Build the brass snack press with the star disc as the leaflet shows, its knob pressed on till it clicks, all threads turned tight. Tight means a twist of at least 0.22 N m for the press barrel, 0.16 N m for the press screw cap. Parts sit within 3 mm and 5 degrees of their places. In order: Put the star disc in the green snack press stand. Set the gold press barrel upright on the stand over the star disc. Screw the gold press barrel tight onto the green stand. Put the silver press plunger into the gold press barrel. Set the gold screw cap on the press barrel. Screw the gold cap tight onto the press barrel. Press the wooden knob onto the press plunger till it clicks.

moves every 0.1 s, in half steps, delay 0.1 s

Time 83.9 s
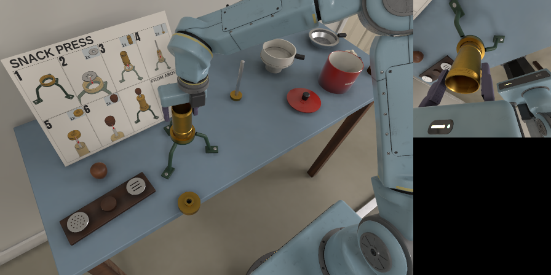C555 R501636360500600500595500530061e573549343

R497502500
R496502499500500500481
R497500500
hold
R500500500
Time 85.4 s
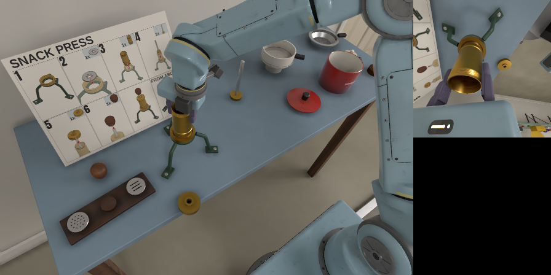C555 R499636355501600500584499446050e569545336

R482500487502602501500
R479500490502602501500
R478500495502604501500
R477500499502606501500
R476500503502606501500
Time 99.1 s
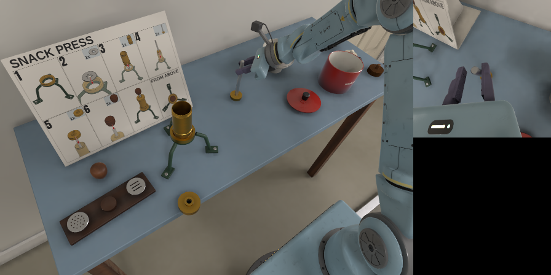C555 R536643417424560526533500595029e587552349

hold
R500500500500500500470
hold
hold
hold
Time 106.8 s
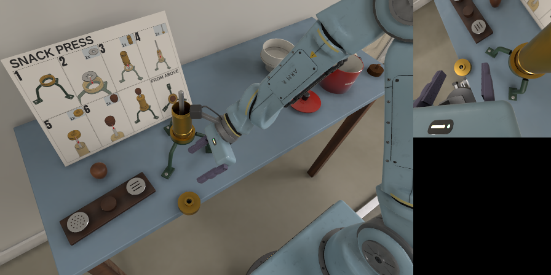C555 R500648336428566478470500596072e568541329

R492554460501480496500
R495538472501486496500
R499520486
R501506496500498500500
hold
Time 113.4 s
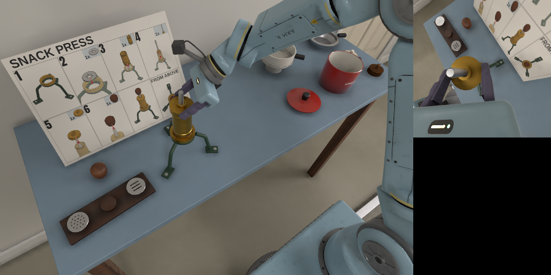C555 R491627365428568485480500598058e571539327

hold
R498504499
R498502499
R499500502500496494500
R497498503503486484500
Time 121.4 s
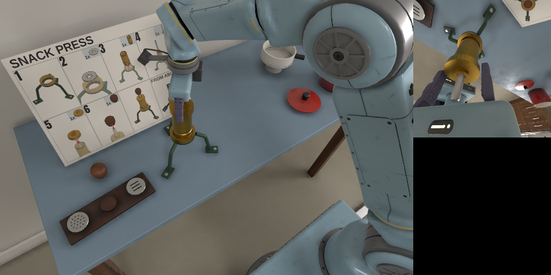C555 R494628367500600500498501600069e545543312

R468500486500382500500e509506526
R471500481500382500500
R477500478500384500500
R482500469500384500500
R490500465500382500500
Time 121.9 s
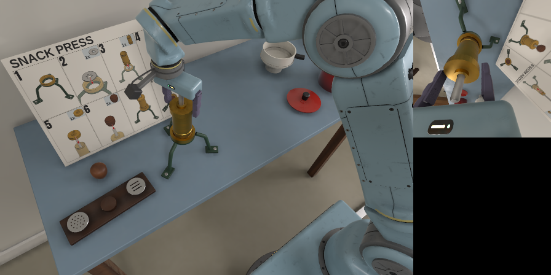C555 R486628362501600500410501544069e547545318

R497500466500382500500
R506500465500382500500
R513500466500384500500
R519498471500388500500
R522500477500388500500
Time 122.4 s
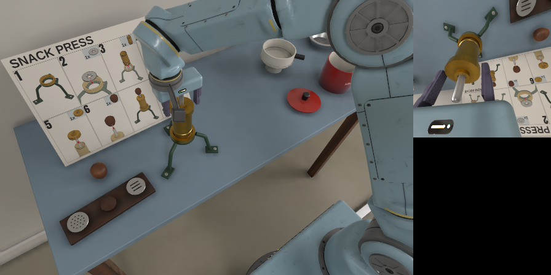C555 R487628353500600500421500439069e553542319

R527500483500394500500
R530500489500394500500
R531500494500396500500e536494517
R530500502500396500500e536496520
R530500507501398498500e533498520
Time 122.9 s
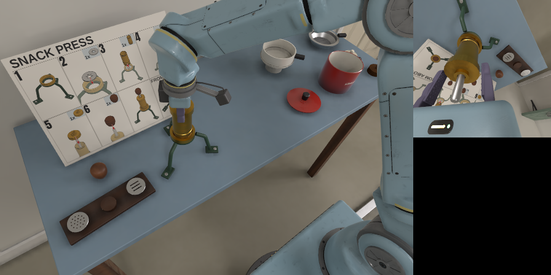C555 R495628350500600499510499401069e562540322

R527500512501400498500
R524502518500398500500
R522500524500400500500
R518500525500400500500
R511500527500398500500
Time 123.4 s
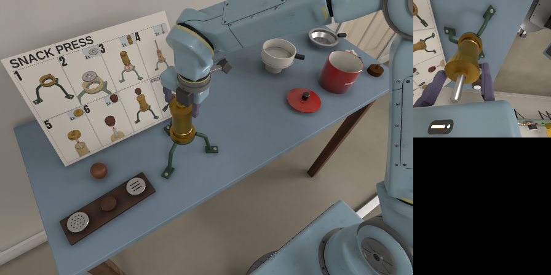C555 R502628354500600500587500451069e570540328

R504500529498400499500
R498500527498412499500
R495502519500432500500
R495500509500462500500
R496500502500488500500
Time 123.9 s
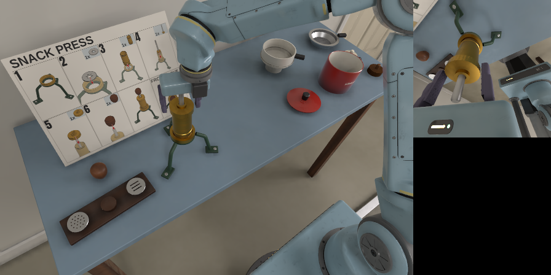C555 R502628361500600500596500527069e573544337

hold
hold
hold
R498500499500500500481
hold
R497500500
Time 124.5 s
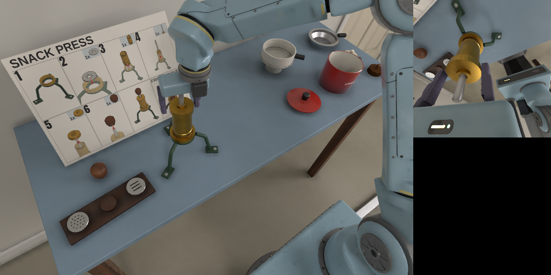C555 R501628360500600500596500529066e573545337

hold
hold
hold
R501500498502506501500
R504500493502530501500
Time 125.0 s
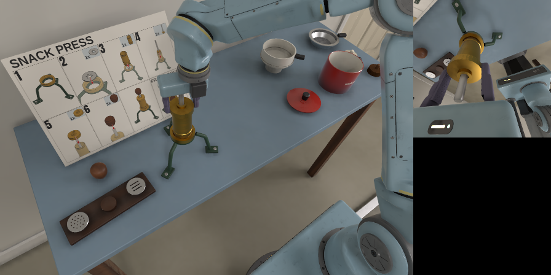C555 R501628360500600500596500529059e573545337

R503498487500558500500
R501500480499582502500
R498500477499596502500
R494500476499602502500
R487498478500602500500e483490473
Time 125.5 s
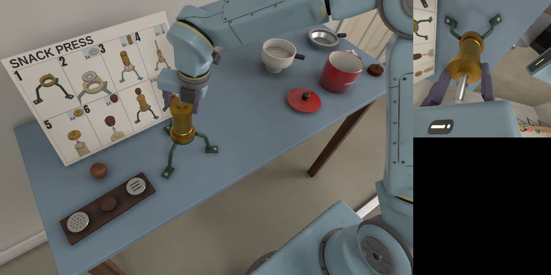C555 R501628355500600500593500462059e570542331

R484500481502602501500
R482500485502602501500
R478498489499604502500
R475498495499604502500
R474498499500606500500
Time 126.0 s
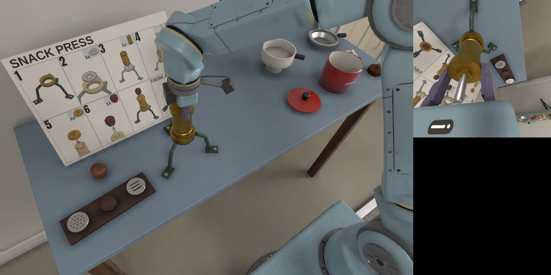C555 R495629351500600500512500401059e563540323

R473498504500608500500
R475498511500608500500
R477498515500610500500
R480498520499610502500
R485498524499612502500
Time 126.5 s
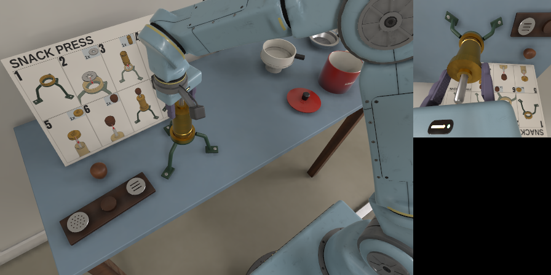C555 R489629353501600500428500431059e555541320

R491498529499616502500
R496498530500618500500
R503498531500618500500
R510498529500616500500
R517498527500616500500e492500494
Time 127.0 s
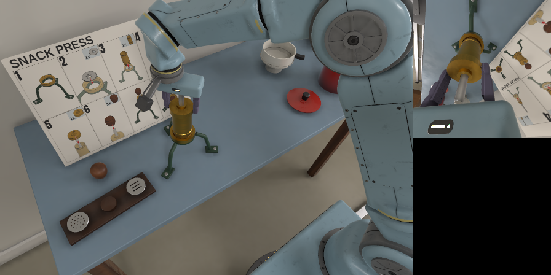C555 R487629361500600500410501543059e548544317

R520498522500616500500
R526498519500618500500
R529498512500618500500
R530498504500616500500
R528498500500604500500
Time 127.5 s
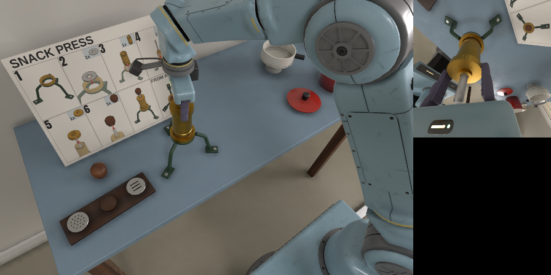C555 R493629366500600500487500599059e546543314

R522498495500586500511
R514498496498554499500
R507500498498522499500
hold
hold
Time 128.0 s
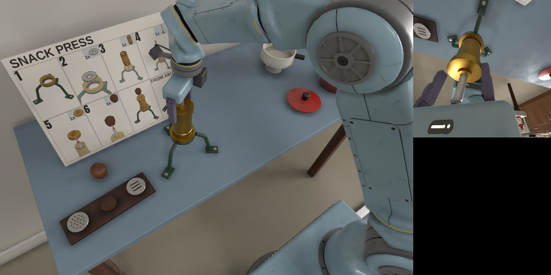C555 R497629365500600500541500591070e545542309

R496500505500482500500
R490500512500452500500
R480502512500422500500
R471500504502398501500
R468498494502388501500
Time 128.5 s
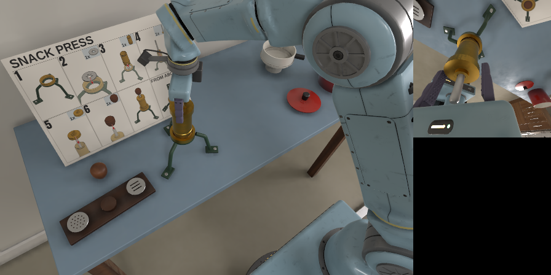C555 R493629367500600500488500599070e546544314

R469500487501384498500
R471502481501382498500
R475500474500382500500e513502519
R483498470500382500500
R490500468501384498500
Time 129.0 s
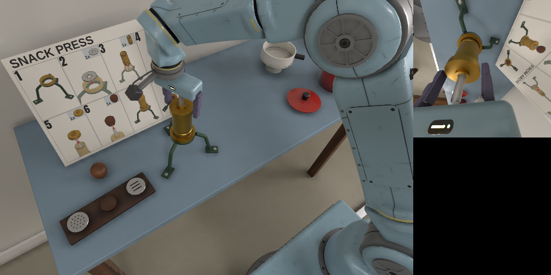C555 R486629361500600500406500534070e548544318

R496500465501382498500
R506500465500384500500
R513500469500386500500
R519500471500388500500
R522500477500390500500
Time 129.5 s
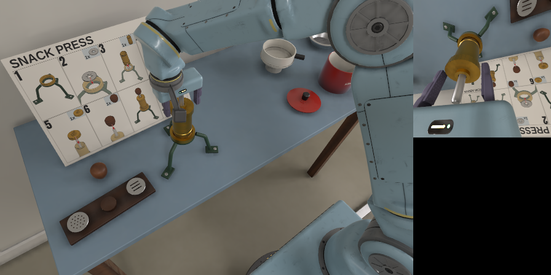C555 R488629353500600500421500439070e553542319

R527500483500390500500
R530500489501392498500
R531500494501398498500e536492517
R530500499500398500500
R530500507500398500500
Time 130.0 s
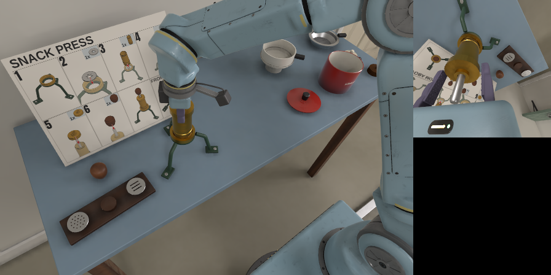C555 R495629350500600500510500400070e562540322

R527500512500398500500
R524500518500398500500
R522502524500400500500
R518502525500398500500
R512500529501398498500
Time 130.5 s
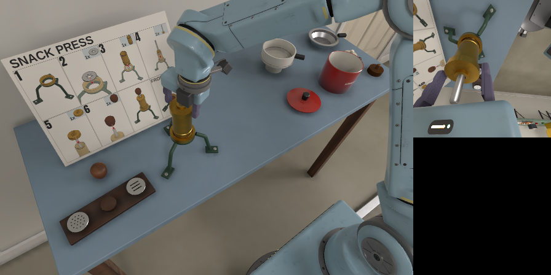C555 R502629355500600500592500460070e571541330

R505500528501402498500
R497500526500412500500
R493500520500430500500
R494500510500460500500
hold
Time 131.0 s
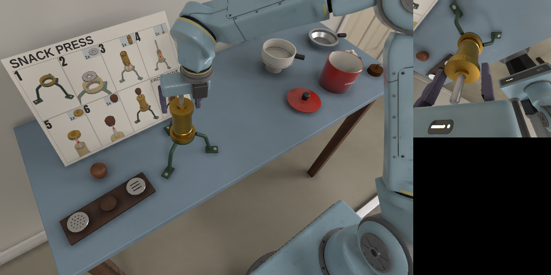C555 R502629361500600500596500528070e573544337

R500500500
hold
hold
R497500500
R496500499500500500480
hold
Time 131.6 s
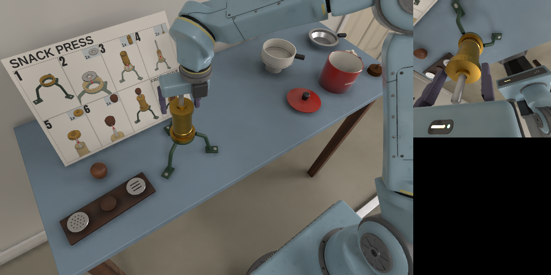C555 R502629361500600500596500529070e573545337

R498500499
hold
hold
hold
R501500498500506500500e503502503
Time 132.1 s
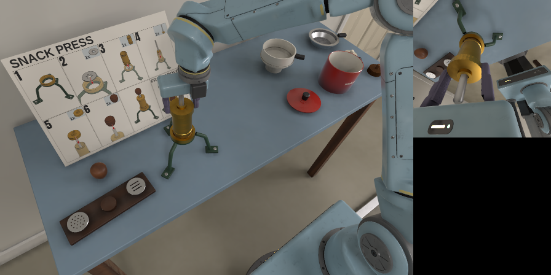C555 R501629360500600500596500529058e573545337

R504500493500532500500e500496494
R504500485500560500500e495488481
R501500480500582500500
R497500476500596500500
R492500475500600500500
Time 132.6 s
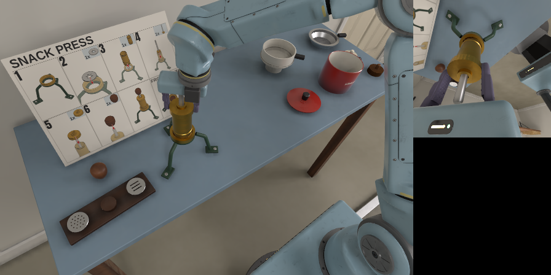C555 R501629357500600500598500480058e572543334

R488500477500604500500
R484500481499602502500
R480498486499602502500
R478500489500602500500
R474498494500604500500
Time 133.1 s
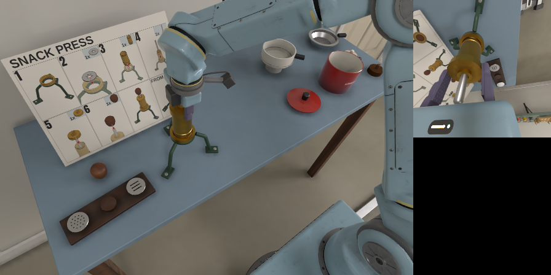C555 R496629351500600500530500405058e564540324

R474500499500604500500
R475498505499604502500
R475498511499606502500
R477498515499610502500
R479498522499614502500
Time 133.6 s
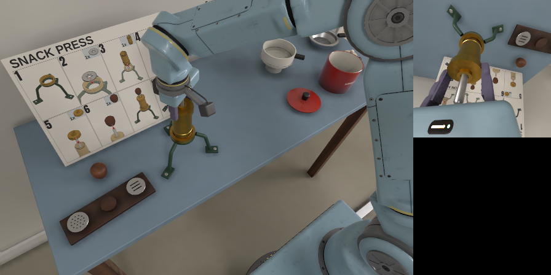C555 R490629352501600500444500417058e557541321

R484498526499614502500
R490498528500612503500e480510499
R496498530502614501500
R503498531500614503500
R508498528500612503500
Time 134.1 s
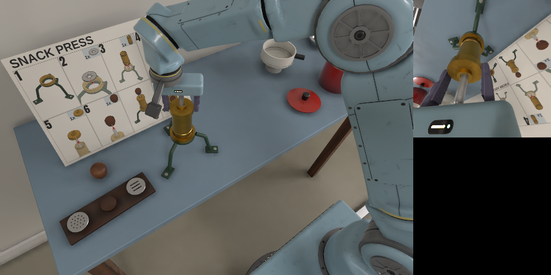C555 R487629359501600500400501509058e550544319

R514500527500612500500
R519500524500612500500
R523498519502610501500
R525498513502602501500
R523500506500588500500
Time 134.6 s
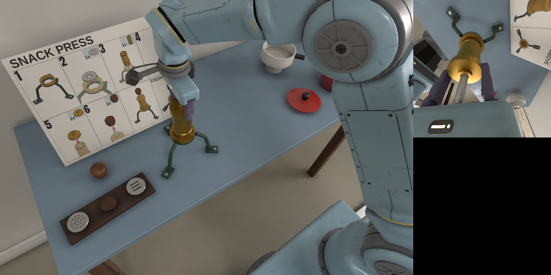C555 R491629365500600500459501591058e546544315

R520498504500572500500
R517498501500560500500
R517498499500556500500
R515500497500556500500
R515500494500556500500
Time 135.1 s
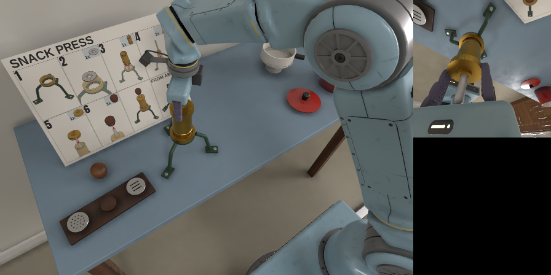C555 R496629365500600500521500598058e545543311

R512500495500548500500
R508500496500530500500
hold
hold
R500500500500502500511
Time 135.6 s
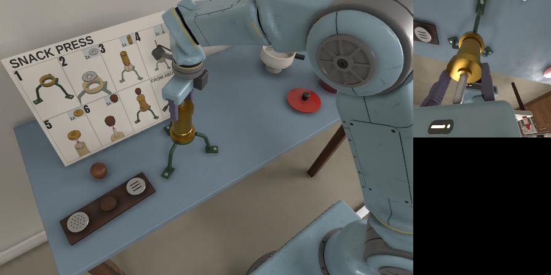C555 R498629365500600500546500589058e545542308

hold
hold
hold
hold
R502484504
R504462508
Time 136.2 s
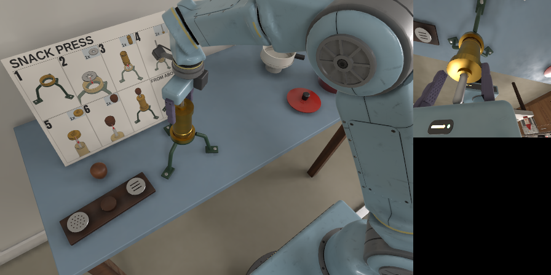C555 R498629365500600500547500588070e545542308

R500438506
R490424499500500500487
R460440495504498508500
R426474492509496518500
R404506487512496523500
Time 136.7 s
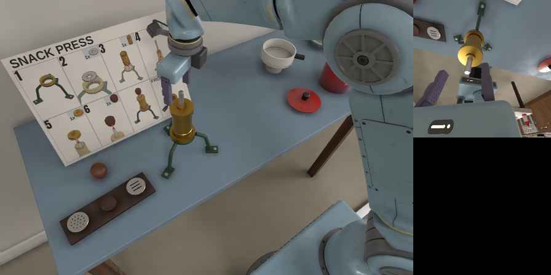C555 R492614365495600502546500589057e547540306

R401522484513496524500e476514498
R406534481514494527500
R409544478514494527500
R414554472512496529500
R422562468514496530500
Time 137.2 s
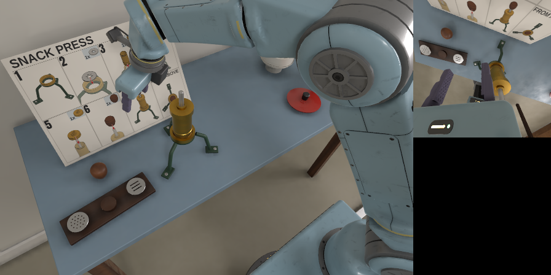C555 R467622360472595513542500591057e539545305

R433570467514494530500
R440574465514494530500
R452580467514496530500
R458584462512496529500
R466586463511496527500
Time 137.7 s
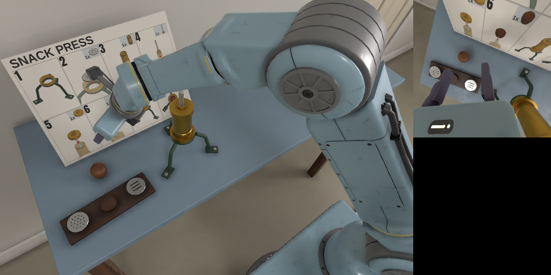C555 R451639352449583522539500592057e534549306

R471582466511496525500
R479568472507496519500
R485548477506496515500
R493528486502498510500
hold
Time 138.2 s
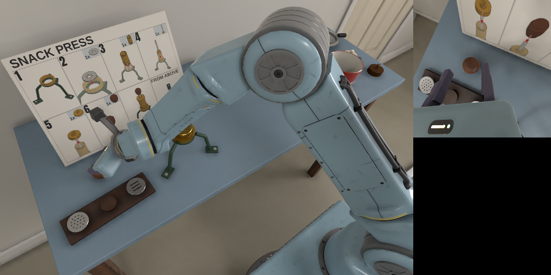C555 R444658344433570526536500593057e531560322

hold
R490518502
R478538505
R476544503500498500500
R484536500
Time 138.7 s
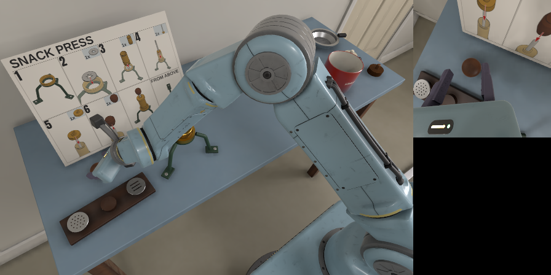C555 R441665344432569526535500594057e527567326

R491532498
R494528495
R497516497
hold
R500500500
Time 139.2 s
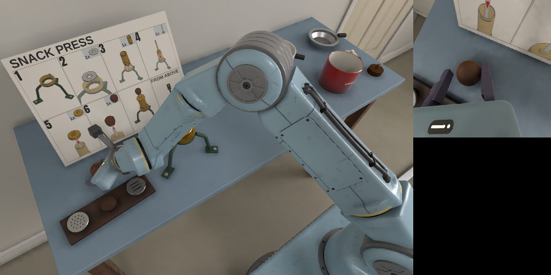C555 R439671343432568525535500594057e524571327

hold
R500500500500500500476
hold
hold
hold
hold
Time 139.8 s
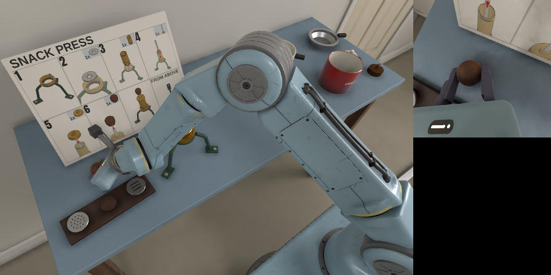C555 R439671343432568525535500594040e524571328

hold
R500496500
R503476500500500500490
R510450498
R528434498
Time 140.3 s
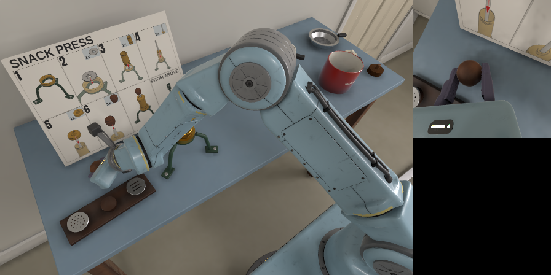C555 R439668343431568525535500594040e525570327

R545432496500502500500
R562432495
R572436492
R576434496500502500500
R574434499
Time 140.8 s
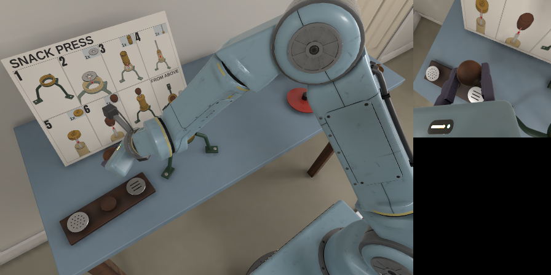C555 R457647342432568526536500593040e544549322

R572434501
R571432502501502498500
R570430507
R566428511498502499500
R564428517498502499500
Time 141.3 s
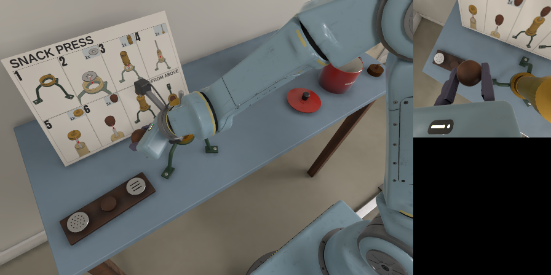C555 R476628343432568527537500593040e566535314

R559426520500502500500
R550430524
R542438528500502500500
R533448525
R523458519
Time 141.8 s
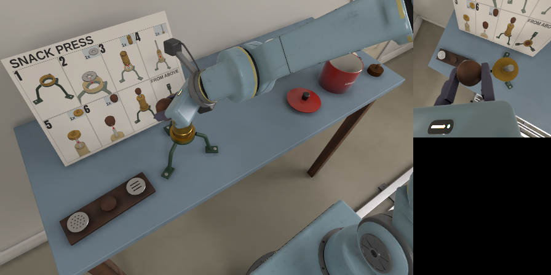C555 R489610349433568528539500592040e584528306

R514472514
hold
hold
hold
hold
R506502521
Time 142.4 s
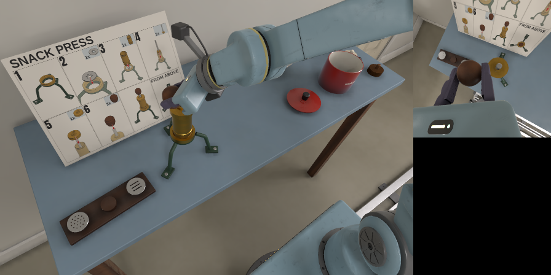C555 R491607351433568528539500592040e586527305

R511504543
R515506554
R514506548
R510508535
R505512522
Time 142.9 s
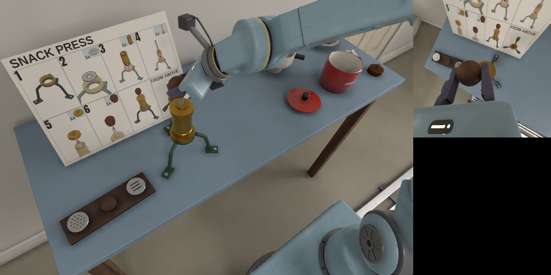C555 R494608362433568528539500592040e589530314

R502516510
R502518501
R500516500
R500514500
R500512500
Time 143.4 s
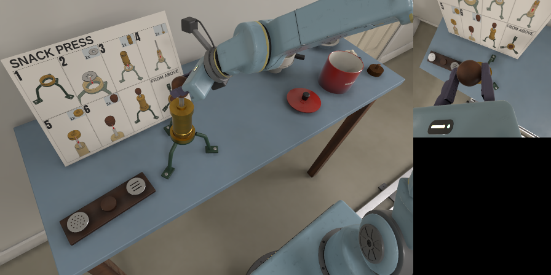C555 R494612364433568528539500592040e588532317

R500510500
R502514501
R502518501
hold
hold
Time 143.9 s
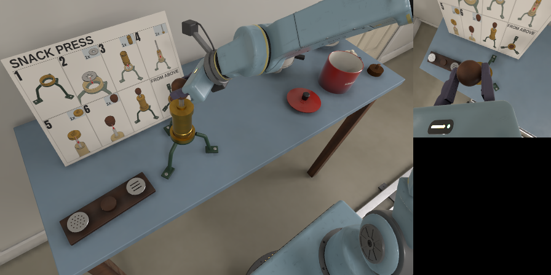C555 R494613364432567528539501592040e589532319

R500508500500500497500
R500502500500500500517
R500500500
hold
hold
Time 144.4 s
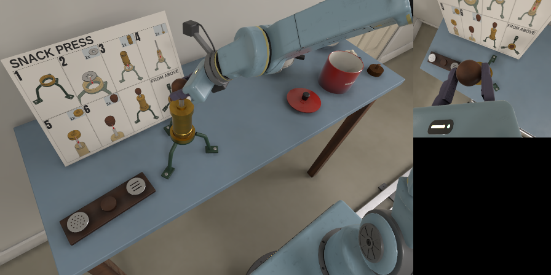C555 R494613364431567528539501592047e589532319

R503498500
R517486499
R533474501500500500515
R549466513
R556466524e543490474
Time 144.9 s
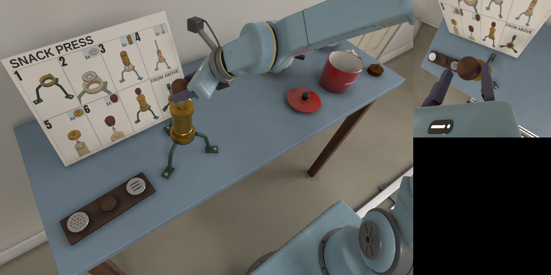C555 R499609364431567528539501592061e596531316

R559468542e538494482
R556474558500500500500e537504505
R549486560
R536490544
R519494524
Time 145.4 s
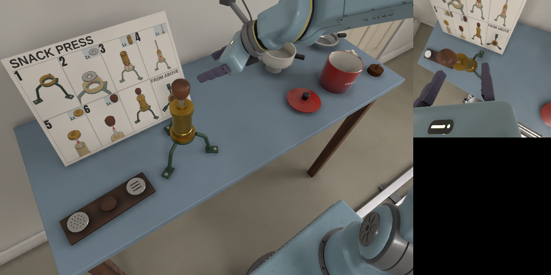C555 R513603376431567528539501592072e604531315

hold
hold
hold
hold
hold
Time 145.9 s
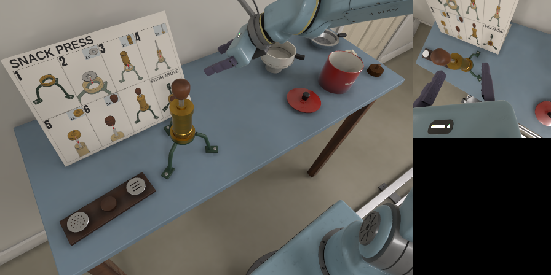C555 R515602379432567528539501592072e605531316

hold
hold
hold
hold
hold
